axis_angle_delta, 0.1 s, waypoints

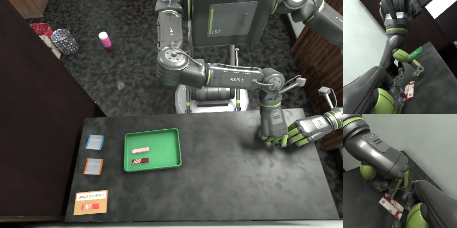R 491 121 788, 2 2 -100, 97 25 3, 30, tips 16 16 107, 16 77 108, 6 44 75, -9 40 66, -22 39 60. L 501 160 790, 18 -58 -80, -23 76 -60, 0, tips 21 -44 80, 17 -47 124, 6 -43 74, -10 -40 67, -22 -39 60. Base. Camera 754 -172 1512, -45 -8 -89, 0 100 -9

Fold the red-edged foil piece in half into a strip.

right position: 0.6 0.1 -0.7; rotation: 0.27 0.65 -0.71 0.1; gripper: 3.0; thumb: 0.1 0.0 0.0; index: 0.0 0.0 0.1; middle: 0.0 0.0 0.0; ring: 0.0 0.0 0.0; little: 0.0 0.0 0.0
left position: 0.0 0.0 -0.5; rotation: 0.95 0.21 0.22 0.4; thumb: 0.0 -0.1 0.1; index: 0.0 0.1 -0.1; middle: 0.0 0.0 0.0; ring: 0.0 0.0 0.0; little: 0.0 0.0 0.0
base: 0.0 0.0 0.0
